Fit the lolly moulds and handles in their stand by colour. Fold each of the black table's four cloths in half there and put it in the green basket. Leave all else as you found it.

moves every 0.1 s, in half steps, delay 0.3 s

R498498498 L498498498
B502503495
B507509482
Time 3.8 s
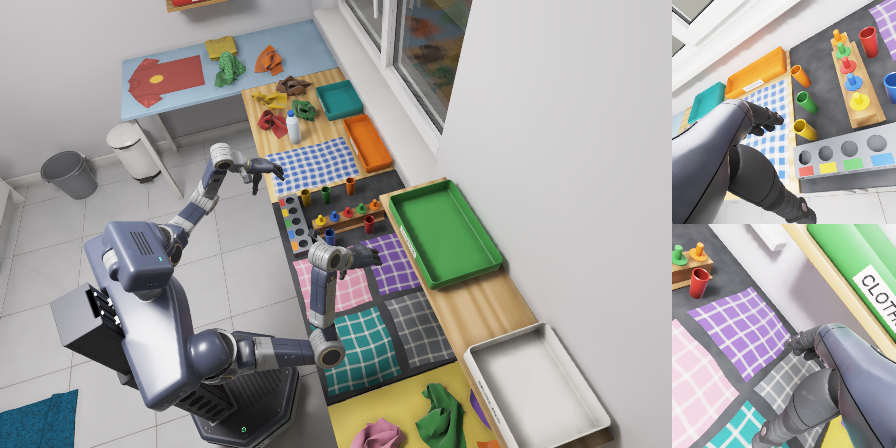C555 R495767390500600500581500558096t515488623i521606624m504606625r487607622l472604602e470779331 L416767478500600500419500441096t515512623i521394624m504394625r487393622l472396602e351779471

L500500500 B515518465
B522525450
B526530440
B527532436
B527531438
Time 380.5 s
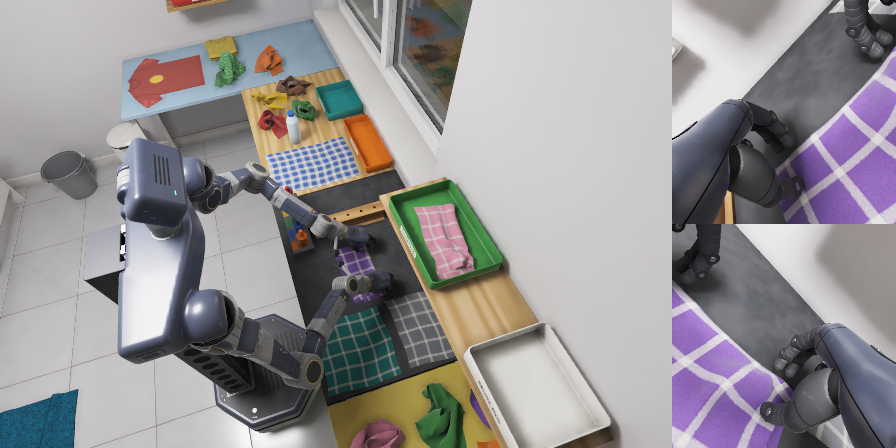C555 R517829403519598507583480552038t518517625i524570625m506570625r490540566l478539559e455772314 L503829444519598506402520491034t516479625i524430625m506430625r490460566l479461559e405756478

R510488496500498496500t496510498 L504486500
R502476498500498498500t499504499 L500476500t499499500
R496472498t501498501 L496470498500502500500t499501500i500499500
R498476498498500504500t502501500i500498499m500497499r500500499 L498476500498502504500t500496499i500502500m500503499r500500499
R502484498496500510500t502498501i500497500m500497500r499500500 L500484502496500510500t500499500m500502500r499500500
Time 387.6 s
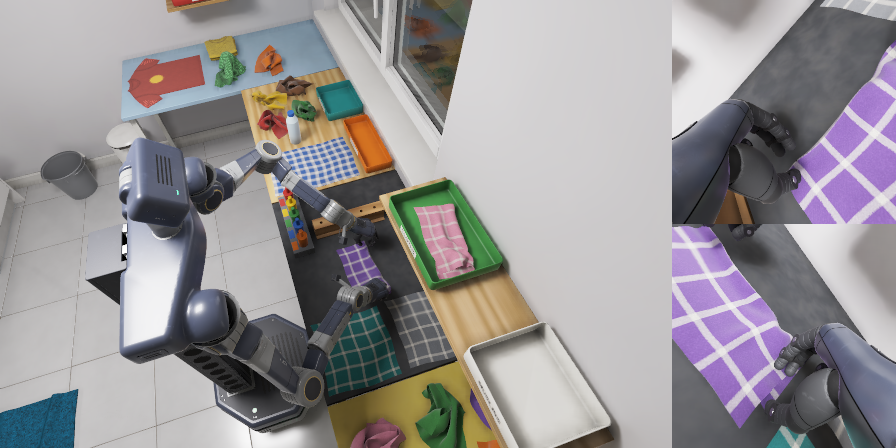C555 R509831392505600502572495570033t514521624i523570625m506570625r490540565l478539559e455770303 L504822445500600500400500494020t515471624i523436625m506435626r490459566l478461560e419737484

R502506500500502500500t501498500i500502500m500502500
R502508500500504500500
R502508498502504500500t501498500i500502500m500502500
R500506498502504500500
R500506500500504500500t501499500i500502500m500502500
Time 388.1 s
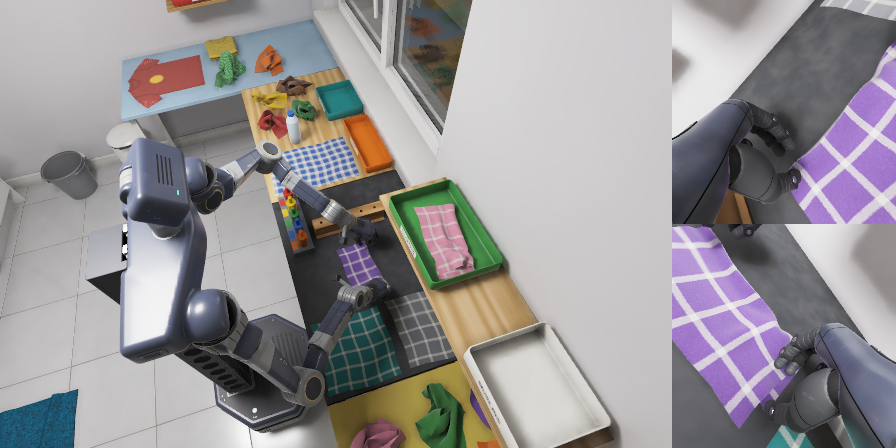C555 R510831393505600501572496569038t515520624i524572625m506573625r490540566l478539560e455769303 L504823445500600500400500494020t515471624i523436625m506435626r490459566l478461560e419737484

R500506500500504500500
R500506498500504500500t501498500i500502500m500502500
R500506498500504500500
R500506500t501498501i500502500m500502500
R500506500502504498500
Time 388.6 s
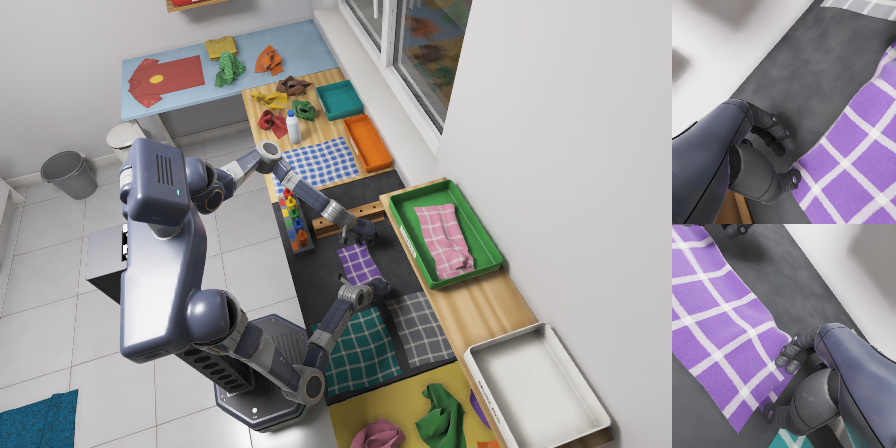C555 R510831393504600501574496567042t515517624i524575625m506575625r490540566l478539560e455770304 L504823445500600500400500494020t515471624i523436625m506435626r490459566l478461560e419737484

R500506498502504500500t502498501i500502500m500502500
R500508498500504500500
R502508500500504500500t502497500i500502500m500502500
R500508500500504500500
R500508500500504500500
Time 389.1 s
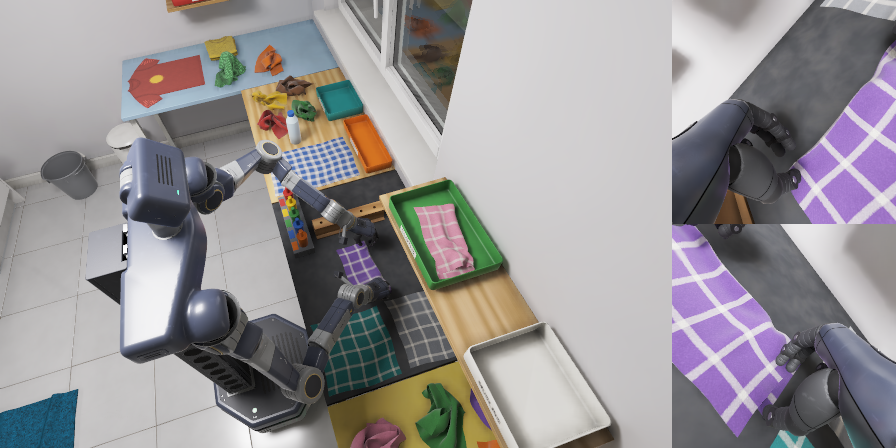C555 R511831393504600502576496564047t515516625i524577625m507578625r490540566l478539560e455770305 L504822445500600500400500494020t515471624i523436625m506435626r490459566l478461560e418737484

R498506498
Rt502500500
hold
Rt502501500
hold
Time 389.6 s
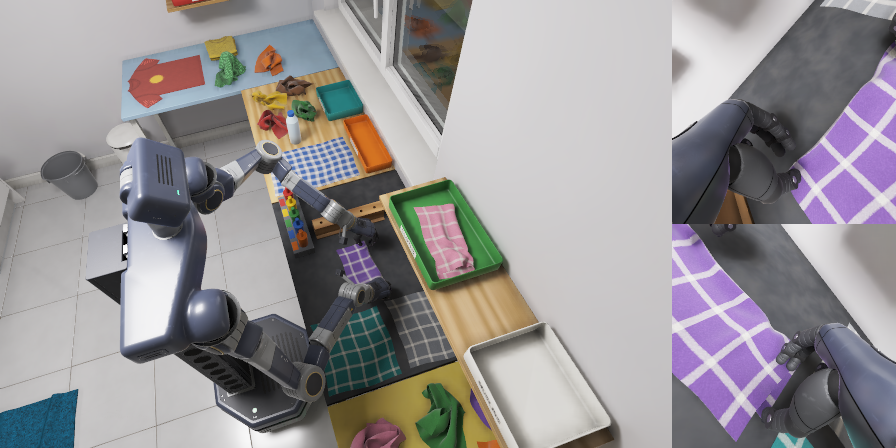C555 R512831393503600501578497563051t515513624i524579625m507579625r490540566l478539560e455770306 L504823445500600500400500494020t515471624i523436625m506435626r490459566l478461560e419737484

hold
R498506500
R498506500500502502500
Rt502500501i500501500m500501500
R500506500
R500506500500502500500t502499500i500502500m500503500
Rt502499500i500502500
R500508500500502500500t502498500i500503500m500504500
